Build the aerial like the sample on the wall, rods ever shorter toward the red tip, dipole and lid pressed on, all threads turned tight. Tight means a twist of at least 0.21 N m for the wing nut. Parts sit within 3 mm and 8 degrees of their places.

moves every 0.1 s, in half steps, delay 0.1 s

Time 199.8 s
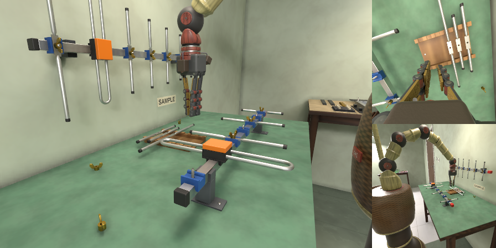C516 R500536422502600500425501566018e578399392

R423554509501468504500
R457548506501480504500
R484536504
R500518502
R504506501500500502500
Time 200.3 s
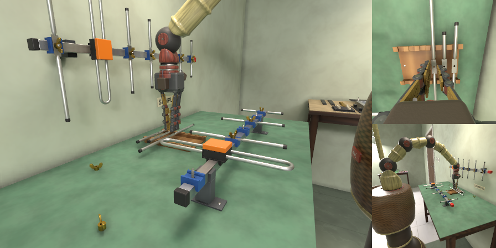C516 R485549423501600500413501549018e565417394

hold
hold
R503500503
R505502505
R505508505
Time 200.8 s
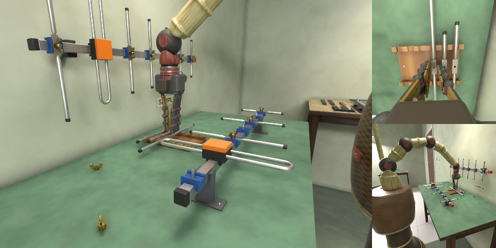C516 R485550424500600500413500549018e565418395

R503514503
R504518501
R504516501
R502510500
R502504500
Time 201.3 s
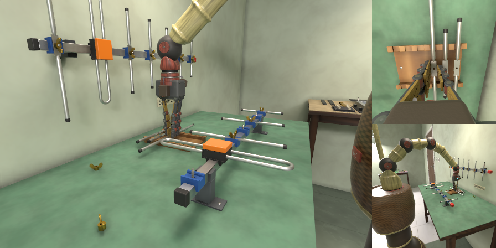C516 R485555424500600500413500549018e564420395

hold
hold
R504496501502500500491
hold
hold
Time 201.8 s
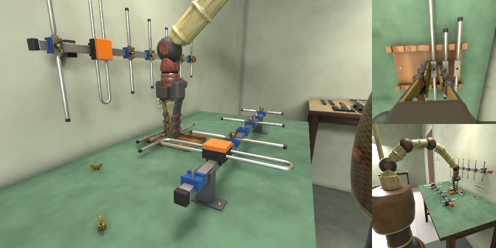C516 R485556424500600501413500549018e564421395

hold
hold
hold
hold
hold
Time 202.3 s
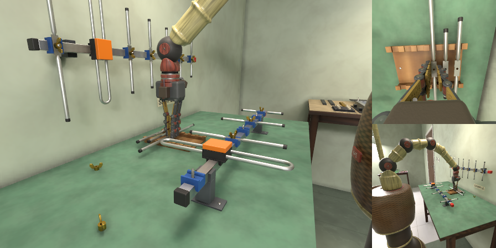C516 R485556424500600501413500549013e564421395

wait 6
R504486501
R504472499
R503444497500502502500
R505420487498506500500
R509404465498516500500
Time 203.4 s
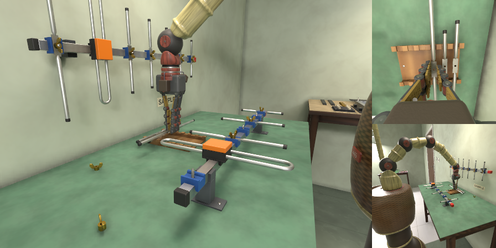C516 R485548423499600501414499550013e566417394

R514410436500528500500
R519434402500544500500
R523464380499554498500
R523486370499558498500
R521494369498560500500
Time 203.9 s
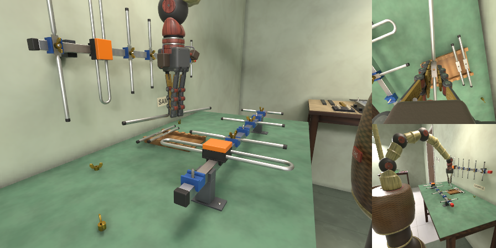C516 R489532400500600501437499577013e573401382

R524498368498562500500
R528498367496562499500
R526496366498562501500
R526496368498562501500
R524498368498560500500
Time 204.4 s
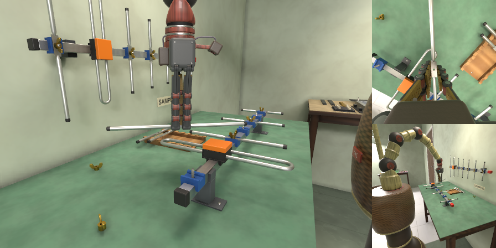C516 R495531365500600501489499599013e577395365

R522498367496560501500
R523500372496560501500
R522500382498556500500
R519506408498542500500
R514514438498530500500
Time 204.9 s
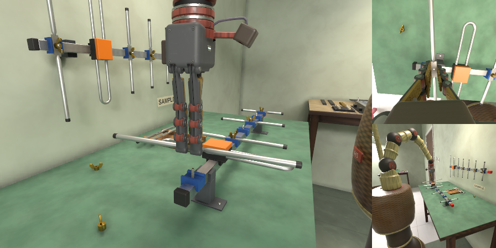C516 R500532331500600501540499592013e579394348

R508514469
R502506490498506501500
R502500499
hold
hold
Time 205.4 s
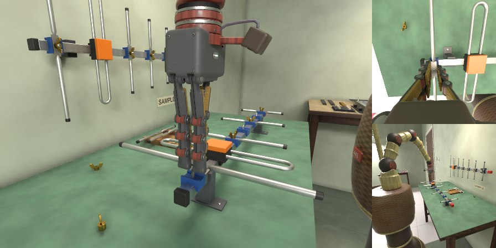C516 R501535325500600500550500587013e579395344

R502496500
R501496502
R496496507
R493496511
hold
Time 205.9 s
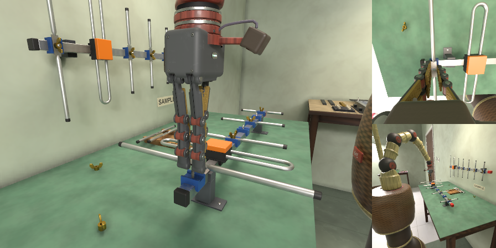C516 R501535326500600500549500587013e579396344

R500496502
hold
hold
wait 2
R504498501
R504502501
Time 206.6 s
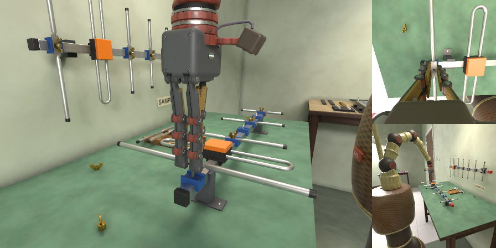C516 R500535326500600500549500587013e578396344

R502506500
R502508500
R502508500
R504506501
R504506501
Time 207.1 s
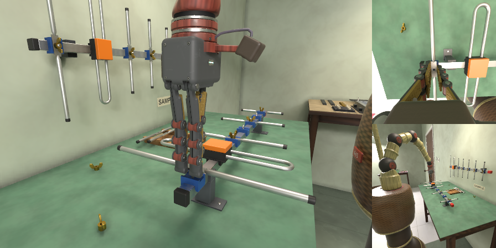C516 R500538326500600500549500587013e577397344

R504504501
R502502500
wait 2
R504498501500500500510
R504498501500500500506
hold
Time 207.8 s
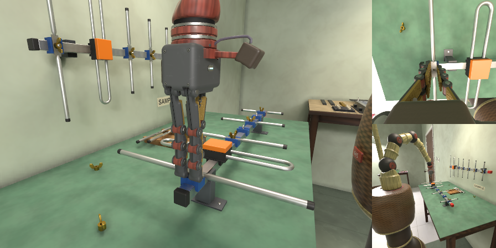C516 R500539326500600500549500587013e576398344

hold
hold
hold
R503498503500500500505
R503488503
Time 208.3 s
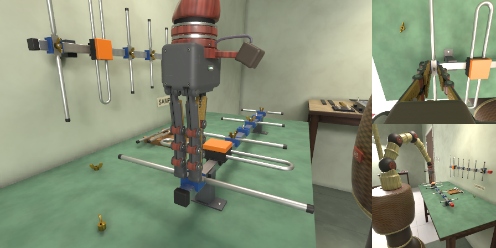C516 R500539326500600500549500587019e576398344

R502476500
R494462499500502500500
R482460497500506500500
R453474492500518500500
R423490486500530500500
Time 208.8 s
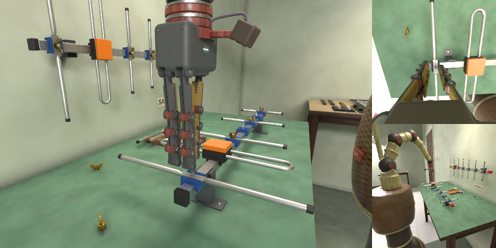C516 R497532326500600500552500585024e578396344

R395500481500540500500
R381506480500544502500
R393528481500542502500
R415550484498534501500
R451568491500522502500
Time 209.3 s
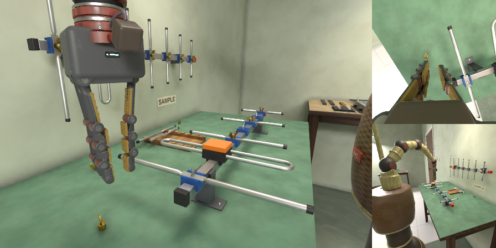C516 R469537320501600501579499561024e562415341

R478572498499510504500
R496556501
R502530500
R502508500
hold
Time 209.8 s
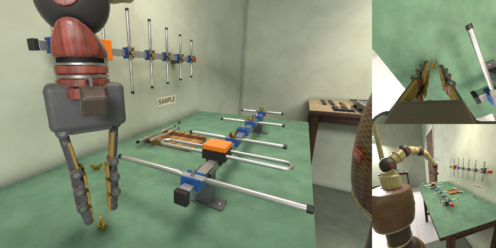C516 R464551319500600500583500555024e555431340

hold
R503502503
R501510502500498500500
R501522502
R501530502
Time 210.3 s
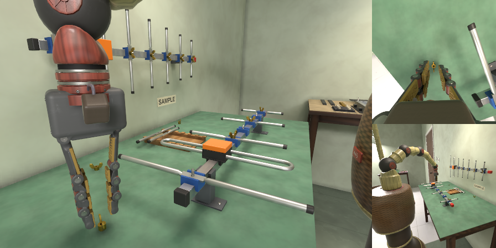C516 R463554320500600500583500556024e554432340

R503524503
R504514501
hold
R504498501
R504496501500500500482
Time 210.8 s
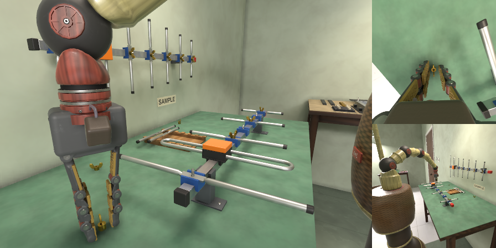C516 R463559320500600500583500556024e553436340

hold
hold
hold
hold
hold
hold
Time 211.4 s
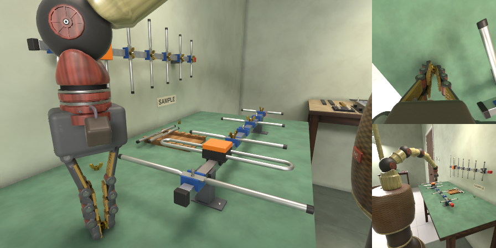C516 R463559320500600500583500556010e553436339

hold
hold
hold
R502488500
R502476500
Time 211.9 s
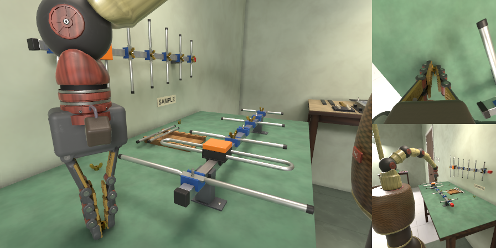C516 R463559320500600500583500556009e553436339

R504450501
R510426502500498500500
R528406505500494500500
R551404509500488500500
R581418515500480500500
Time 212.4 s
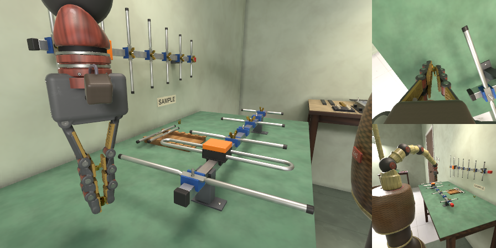C516 R465546320500600500582500558009e557425340

R605438519500474498500
R616466522500472498500
R614486521500472498500
R595502516501478496500
R567504511501484496500
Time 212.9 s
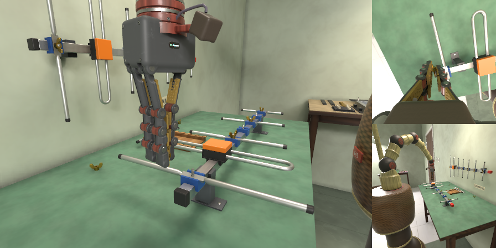C516 R491532325498600500567501575009e575399344

R536506505500490498500
R516504502
R506500501
hold
hold
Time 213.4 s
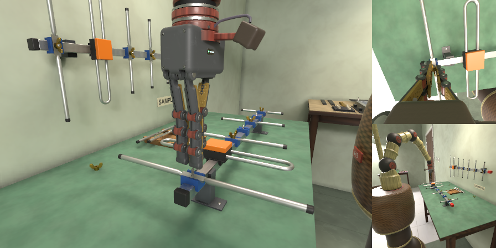C516 R500534326500600500560500580009e579395344

hold
R504498501
hold
R504502501500504500500
R504504501500512500500
R503506503500522500500
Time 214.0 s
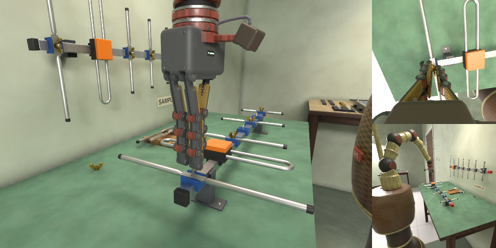C516 R500535326500600500562500578009e579396344

R501504502500532500500
R502502500500538500500
R502500499500538500500
R504500499500538500500
R506500501500540500500
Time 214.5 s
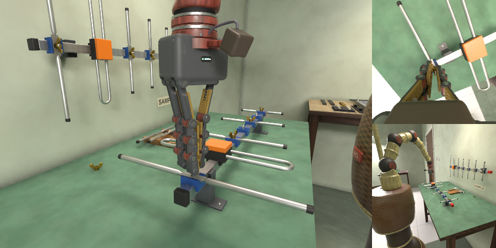C516 R500536326500600500583500556009e578397344

R506500501500536502500
R504504501500530502500
R502506500500526500500
R502508500500520498500
R502504500500510500500
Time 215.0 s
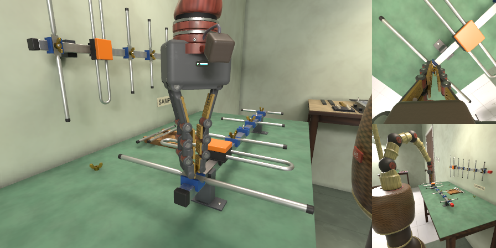C516 R500538326500600500596500529009e577397344

hold
hold
R502496500498546501500
R502496500498594501500
R502496500500612500500
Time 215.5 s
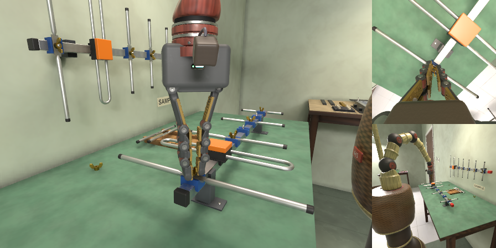C516 R500539326500600500600500504009e577398344

R500496500500612500511
R500496502500614502500
R500496502500606502500
R500496502500568500500
R503496503
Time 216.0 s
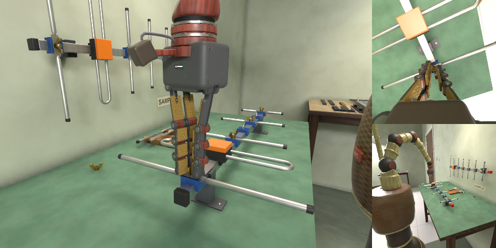C516 R500539326500600500559500419017e577398344

R513494507
R521490514500500502500
R528486520
R528486520
R521490516
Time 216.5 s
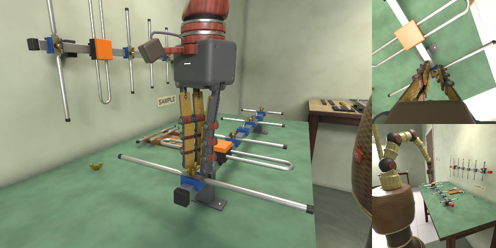C516 R504537329500600500555500416020e579396345

R514494510
hold
R503496503
R504496501500500500480
hold
R502496500
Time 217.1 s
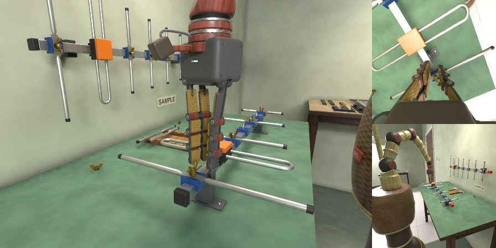C516 R506537331500600500555500416020e581394346

hold
hold
hold
hold
hold
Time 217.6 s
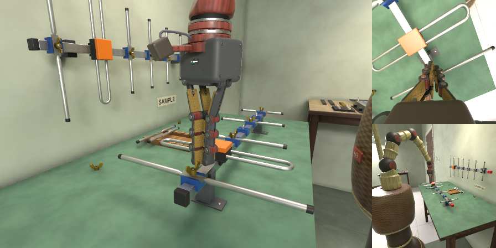C516 R506537331500600500555500416000e581394346

hold
hold
R512498493500494500500
R519498484500486500500
R516500471500478500500
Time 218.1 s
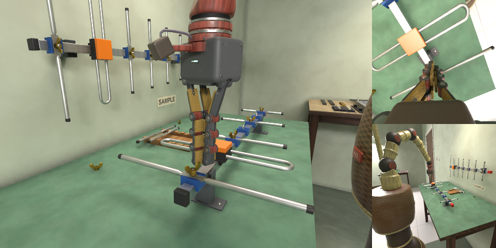C516 R506537330500600500556500417000e581394346

R500500461500472500500
R471498453500470500500
R448498454498472500500
R447498464498472500500
R462498480500474500500
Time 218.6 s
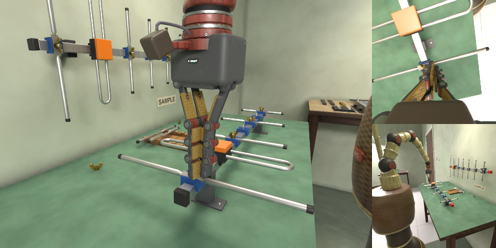C516 R502537320500600500574500433000e578397341

R470494511500474502500
R479494542500474502500
R492494564500474502500
R510496567500474502500
R528496559500474500500
